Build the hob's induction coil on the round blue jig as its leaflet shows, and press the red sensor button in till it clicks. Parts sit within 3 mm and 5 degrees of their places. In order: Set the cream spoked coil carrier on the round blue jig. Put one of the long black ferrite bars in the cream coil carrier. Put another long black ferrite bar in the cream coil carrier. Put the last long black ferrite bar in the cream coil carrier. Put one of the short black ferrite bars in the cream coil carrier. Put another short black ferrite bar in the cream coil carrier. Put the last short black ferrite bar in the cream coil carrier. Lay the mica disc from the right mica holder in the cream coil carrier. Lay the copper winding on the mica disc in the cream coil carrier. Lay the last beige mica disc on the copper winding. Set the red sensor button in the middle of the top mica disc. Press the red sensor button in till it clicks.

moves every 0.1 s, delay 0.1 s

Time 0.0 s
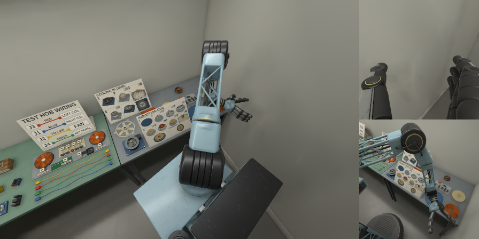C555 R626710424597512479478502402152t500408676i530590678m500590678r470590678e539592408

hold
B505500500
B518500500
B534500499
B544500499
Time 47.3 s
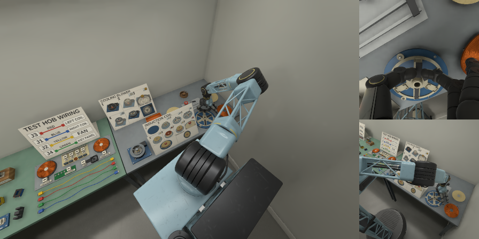C555 R560769467507600499600493498008t500483658i530613666m500514660r470613666e589620392

R499516499
R499509500
R500504500
R500502501
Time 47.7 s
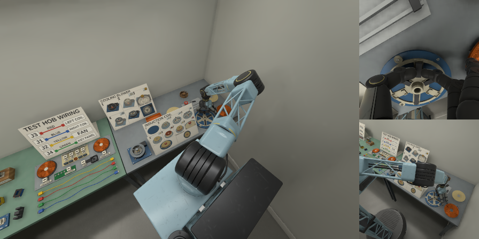C555 R560774467508600498600492499008t500483658i530613666m500514660r470613666e587624393

R499501501
R498500499
R499500498
R501501498
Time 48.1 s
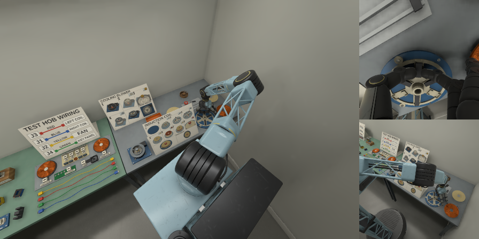C555 R560775467508600498600492499008t500483658i530613666m500514660r470613666e587625393

R502501499
R502501501
R500500502
R499501501
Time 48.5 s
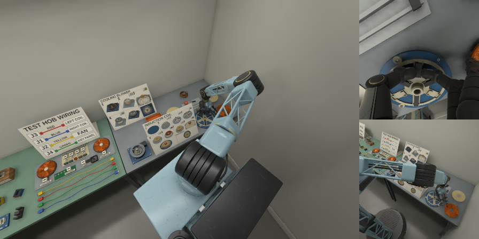C555 R561775467508600499600492499008t500483658i530613666m500514660r470613666e587625393

R498501500
R499501499m500499500
Rt500501500
R500501499t500499500m500501500
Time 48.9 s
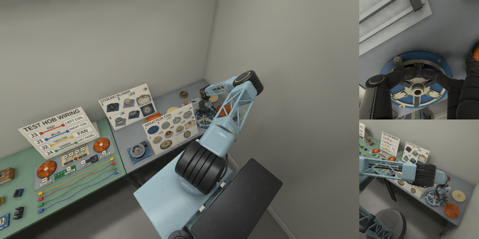C555 R560776467508600499600492499008t500483658i530613666m500514660r470613666e587626393

hold
Rt500498500m500501500
Ri500505497m500503500r500505497
Ri500508494r500508494
R500498500i500508493m500502500r500508493
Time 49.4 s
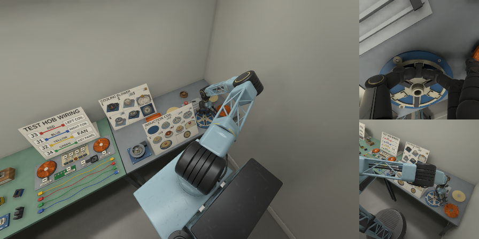C555 R560776467508600499600492499010t500481658i530614665m500515660r470614665e587626393

R500488500i500506495r500506495
R500478503500499500500i500504496r500504496
R499475515500493500500i500503497r500503497
R496480528500487501500
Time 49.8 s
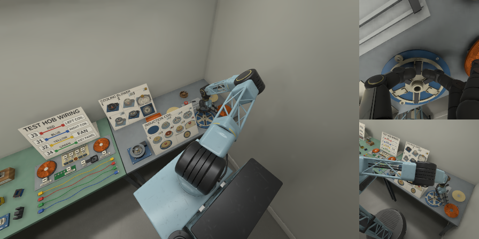C555 R560771468508600499600492499012t500481658i530623658m500517660r470623658e587622393

R495488543500481501500
R494495552500477501500
R494499552501477501500
R495499547501479500500
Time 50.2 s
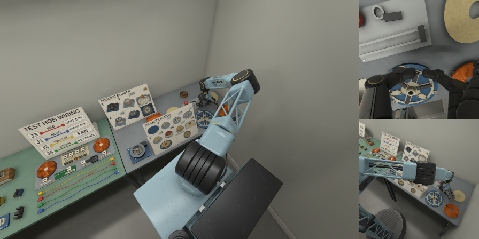C555 R558765484507600500596493525012t500481658i530624657m500517660r470624657e582627396

R496499536501483500500
R497499525501488500500
R499499513
hold
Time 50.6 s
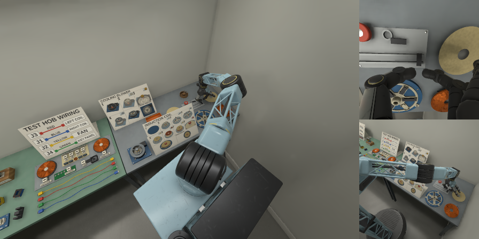C555 R557765500506600502587494549012t500481658i530624657m500517660r470624657e572638401

R500500500
R500500500501500500500
R500500500
R500501500
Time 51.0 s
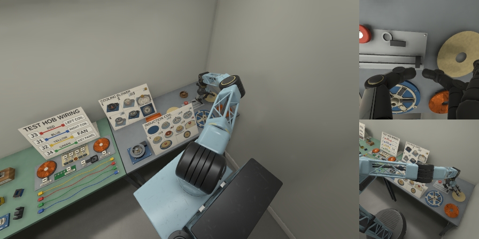C555 R557765501506600503586494550012t500481658i530624657m500517660r470624657e572638401

R500510500
R499519500500501500500
R499522500
R499519500
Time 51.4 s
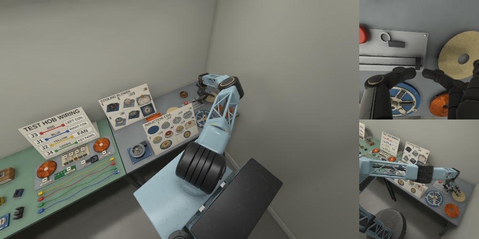C555 R557769502506600503587494550012t500481658i530624657m500517660r470624657e570642401

R499514500
R500511499
R500506500
hold
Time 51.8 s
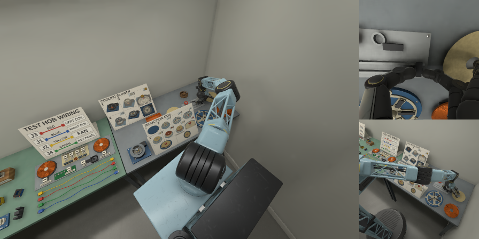C555 R556776501505600503587494549012t500481658i530624657m500517660r470624657e568648401

hold
Rt500502500m500498500
Rt500505500m500495500
Rm500495500
Rt500505500m500495500
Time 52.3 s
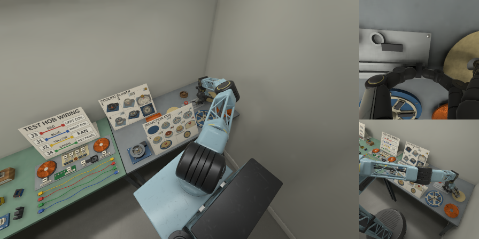C555 R556776502506600503587493549010t500482658i530624657m500515660r470624657e568648401

Rt500500499i500500501m500498499r500500501
Rt500500498i500497503m500497497r500497503
Ri500495505m500497497r500495505
Ri500493506r500493506
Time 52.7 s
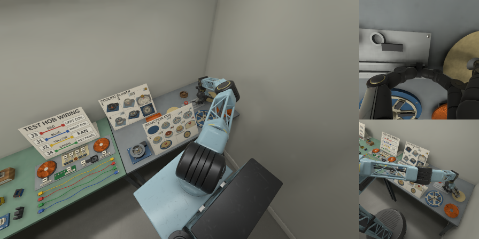C555 R557776502506600503587493549008t500483658i530624657m500514661r470624657e568648402

Ri500494505m500498499r500494505
Rt500502499i500498502r500498502
Ri500498502r500498502
R500498500
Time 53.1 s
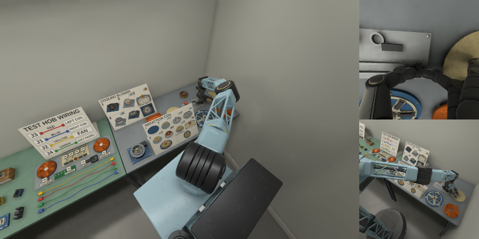C555 R556776502506600503587493549008t500483658i530618663m500514660r470618663e568648402

R500489500i500500499r500500499
R501480497
R504478486500497500500
R508483471500493500500
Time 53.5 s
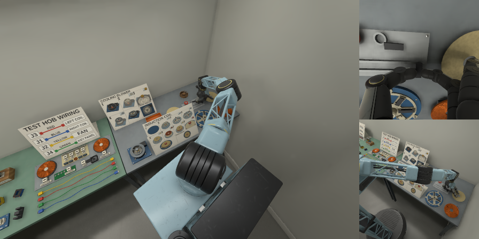C555 R557772501506600504587493549008t500483658i530615665m500514660r470615665e570644401

R513491458500489500500
R515497450499487500500
R515500446499486501500
R515500445499486501500
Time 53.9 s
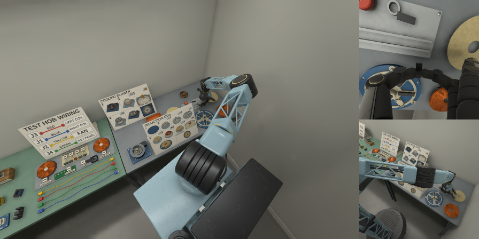C555 R561768485506600505579492561008t500483658i530613667m500514660r470613667e585630394

R516501445499486501500
R515501446499487500500
R515501448499487500500
R514500452498488500500
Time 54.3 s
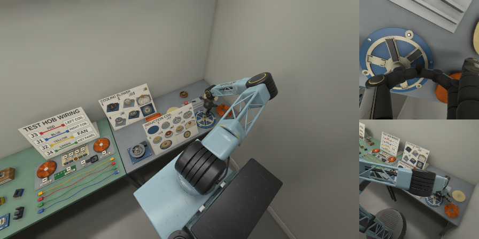C555 R568768462505600506564492576008t500483658i530613667m500514660r470613667e600620383

R511500462498491501500
R507500475499493501500
R503501487
hold
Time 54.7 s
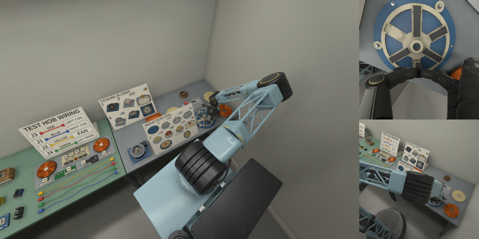C555 R572768445504600506552493585008t500483658i530613667m500514660r470613667e608614375

R500500500
hold
R500501500
R500508501500499500500
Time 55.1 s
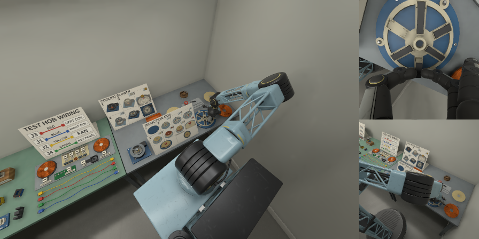C555 R573769444504600505552494585008t500483658i530613667m500514660r470613667e608614374

R501516501501498500500
R501516500
R500509500
R499504500
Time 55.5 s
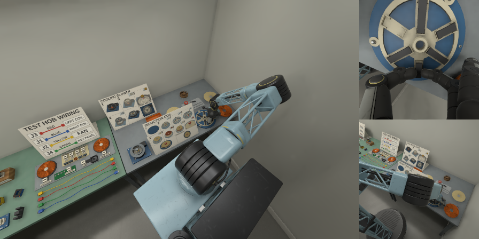C555 R573774444504600506550493586008t500483658i530613667m500514660r470613667e608618375

hold
R500501499
hold
R501501499
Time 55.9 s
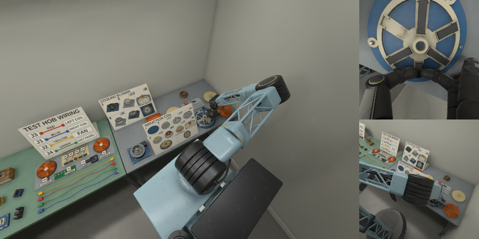C555 R573775444504600506550493586008t500483658i530613667m500514660r470613667e607619375

R502501499
R501501500
R499501501
R498501501
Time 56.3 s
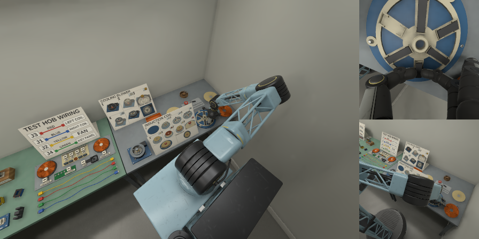C555 R573775444504600506550493586008t500483658i530613667m500514660r470613667e608619375

R498501500
hold
R500501499t500501499i500505497r500504497
Rt500501500i500502499m500499500r500502499
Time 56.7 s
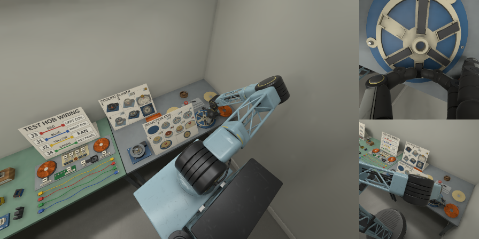C555 R573776444504600506550493586008t500483658i530613667m500514660r470613667e607619376

R500501500t500499500i500499500m500501500r500501500
Ri500497502r500499501
Rt500498500i500499501m500502500r500499501
Rr500498501
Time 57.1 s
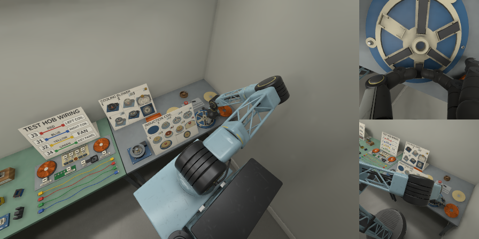C555 R573776444504600506550493586009t500482658i530613667m500514660r470614666e607620376

Rr500498501
R500498500r500499500
R500488500r500502499
R499478502500502500500
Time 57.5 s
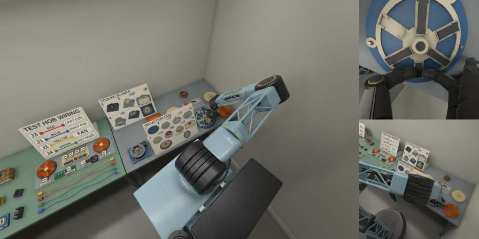C555 R573775444504600506550492586011t500481658i530614666m500516660r470608670e607619376

R495476510500510500500i500504497m500501500r500509494
R489481518499518501500i500507494r500511491
R484490526499525501500r500510492
R483497530500529501500i500505495r500509492
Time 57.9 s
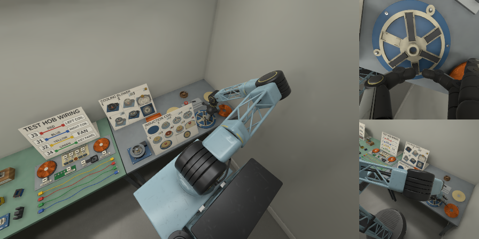C555 R570766450504600505566493575012t500481658i530617664m500516660r470616664e606613377

R481501530500531500500i500508493r500506495e480511519
R481501531500532500500i500508493
R481500531500531500500r500502498
R482500531501531500500
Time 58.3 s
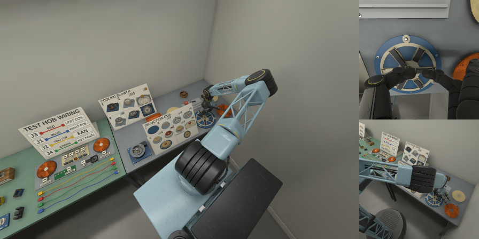C555 R562766463505600503593494537012t500481658i530620661m500517660r470624657e597618385

R481500530501531501500i500505496
R482500530501531501500
R482500531500531500500i500503497
R481501531500530500500
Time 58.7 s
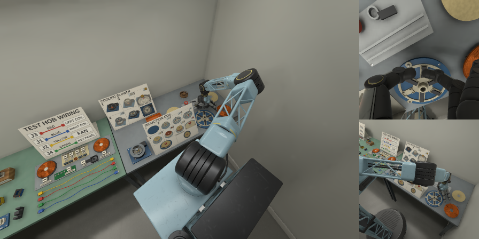C555 R555766476504600501600496491012t500481658i530624657m500517660r470624657e587623393

R481500531501530500500
R482500530501531500500
R483501530501531500500
R482501531501531500500
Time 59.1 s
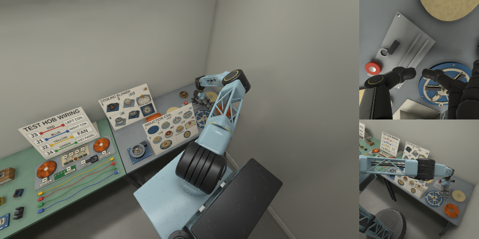C555 R546766490503600499585496447012t500481658i530625657m500517660r470624657e574629401

R482501530501530501500
R483499529501529501500
R486500523500524500500
R489500517500517500500
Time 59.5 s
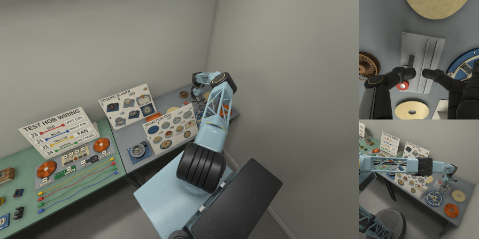C555 R539766502501600498554498416012t500481658i530625657m500517660r470624657e560638406

R494500509501509500500
hold
hold
hold
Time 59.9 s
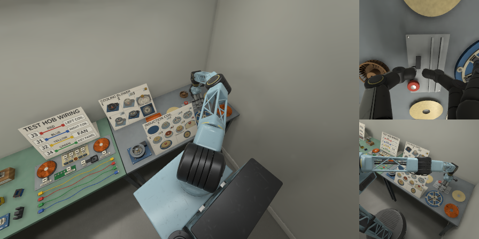C555 R537767506501600498543498410012t500481658i530625657m500517660r470624657e554642408

R500511500
R500520499
R499523499500499500500
R500517500
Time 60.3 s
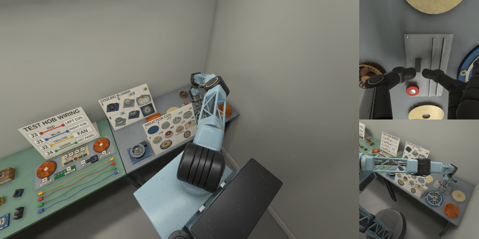C555 R537772505500600498544498410012t500481658i530625657m500517660r470624657e553646408

R499514499
R499510500
R499506500
hold
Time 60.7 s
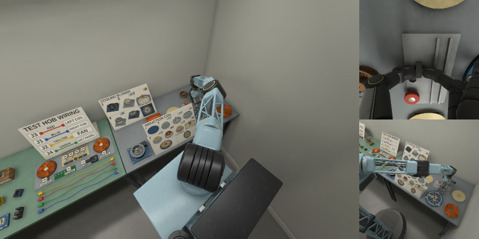C555 R537778505500600498544498410012t500481658i530625657m500517660r470624657e550652407

hold
Rt500503500m500496500
R500500500t500505500m500495500
Rm500495500
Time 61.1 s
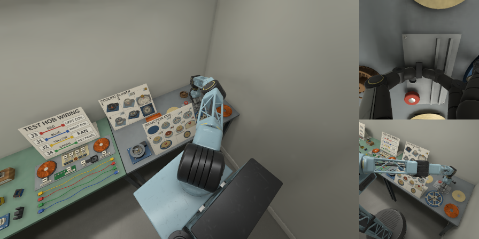C555 R537778505501600498544498410010t500482658i530625657m500515660r470624657e550652407

Rt500500499i500499501m500498499r500499501
Ri500495504m500498498r500495504
Ri500493506r500494505
Rt500501500i500493506m500497498r500494505
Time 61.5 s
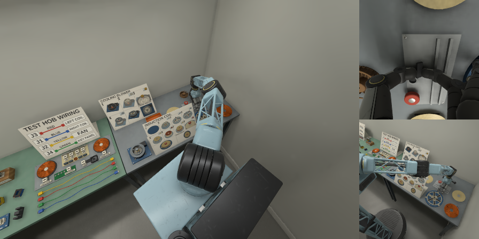C555 R537778505501600498544498410008t500483657i530622659m500514660r470622659e550652407

Ri500494505r500495504
Ri500495503m500498499r500495504
Ri500497502
Ri500498501r500497502
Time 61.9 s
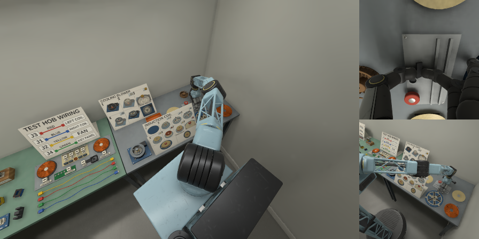C555 R537778506501600498544498410007t500483657i530614665m500514660r470616664e550652407

R500494500
R500483500
R502477493
R503479480
